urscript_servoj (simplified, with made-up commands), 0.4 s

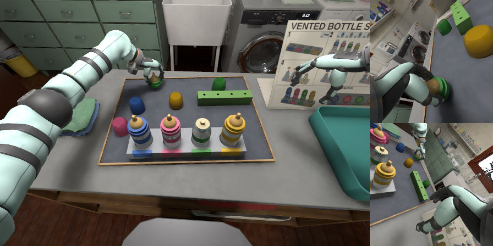R joints 63 96 -39 119 118 -70 29, 470 -282 214, 0 0 -100, 82 57 0, 63, tips 12 2 104, 18 77 105, 3 77 105. L joints 76 35 -46 45 106 -72 -17, 693 167 48, 0 0 -100, -63 78 0, 44, tips 13 -9 105, 18 -65 105, 3 -66 105. Torso joints 216. Base. Head 3 45. Camera 156 4 489, 58 4 -81, 6 -100 -1
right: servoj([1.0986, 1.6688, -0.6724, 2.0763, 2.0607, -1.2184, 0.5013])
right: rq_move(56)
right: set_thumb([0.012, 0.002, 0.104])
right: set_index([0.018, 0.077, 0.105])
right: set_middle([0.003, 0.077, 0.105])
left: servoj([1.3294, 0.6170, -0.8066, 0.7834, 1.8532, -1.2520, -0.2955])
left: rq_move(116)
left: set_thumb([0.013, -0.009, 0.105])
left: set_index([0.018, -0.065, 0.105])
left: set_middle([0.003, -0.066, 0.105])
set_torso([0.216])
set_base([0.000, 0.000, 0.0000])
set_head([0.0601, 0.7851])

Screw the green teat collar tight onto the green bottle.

right: servoj([1.0914, 1.6631, -0.6769, 2.0745, 2.0512, -1.2126, 0.4989])
right: rq_move(57)
right: set_thumb([0.011, 0.001, 0.104])
right: set_index([0.018, 0.076, 0.105])
right: set_middle([0.003, 0.078, 0.105])
left: servoj([1.3130, 0.7764, -0.8685, 1.2298, 1.8465, -1.2937, 0.0367])
left: rq_move(164)
left: set_thumb([0.014, -0.026, 0.103])
left: set_index([0.018, -0.054, 0.103])
left: set_middle([0.003, -0.059, 0.104])
set_torso([0.219])
set_base([0.000, 0.000, 0.0003])
